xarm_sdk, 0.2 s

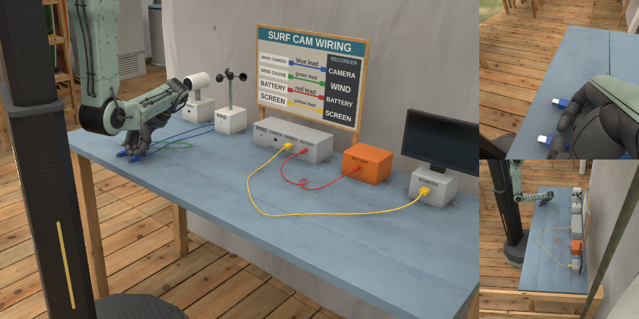R 179 206 813, -41 -34 -85, -28 93 -24, 0, tips 23 42 128, 24 71 131, 8 52 89, -13 49 79. Base. Camera -219 -1259 1491, 43 80 -42, 88 -48 0
arm.set_servo_cartesian([178.9, 205.5, 812.7, -164.4, -28.7, -170.9])
arm.set_gripper_position(0)
arm.move_thumb(23.3, 42.5, 128.1)
arm.move_index(24.4, 71.3, 130.8)
arm.move_middle(8.2, 52.0, 89.5)
arm.move_ring(-13.4, 48.8, 79.5)
base.move(0.0, 0.0, 0.0)

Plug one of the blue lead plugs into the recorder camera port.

arm.set_servo_cartesian([179.6, 201.5, 806.9, -166.5, -29.1, -169.9])
arm.set_gripper_position(75)
arm.move_thumb(18.8, 32.4, 132.1)
arm.move_index(23.9, 74.3, 130.8)
arm.move_middle(8.2, 51.9, 89.5)
arm.move_ring(-13.4, 48.8, 79.7)
